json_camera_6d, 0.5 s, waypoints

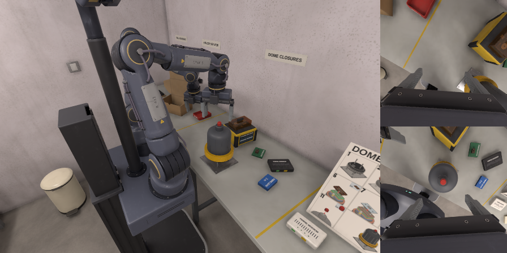R 115 -45 796, 7 84 54, 91 16 -37, 106. L 38 -85 1042, 13 77 63, 85 23 -47, 106. Base. Camera 1548, -7 -84 -54
{"right": {"position": [0.115, -0.045, 0.796], "rotation": [0.397, -0.523, 0.754, 0.915, 0.161, -0.371], "gripper": 0.106}, "left": {"position": [0.038, -0.085, 1.042], "rotation": [0.503, -0.596, 0.626, 0.854, 0.232, -0.466], "gripper": 0.106}, "base": [0.000, 0.000, 0.000]}

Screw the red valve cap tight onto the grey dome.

{"right": {"position": [0.094, -0.040, 0.751], "rotation": [0.174, -0.545, 0.820, 0.982, 0.037, -0.184], "gripper": 0.106}, "left": {"position": [0.038, -0.085, 1.041], "rotation": [0.503, -0.597, 0.625, 0.854, 0.232, -0.466], "gripper": 0.106}, "base": [0.000, 0.000, 0.000]}
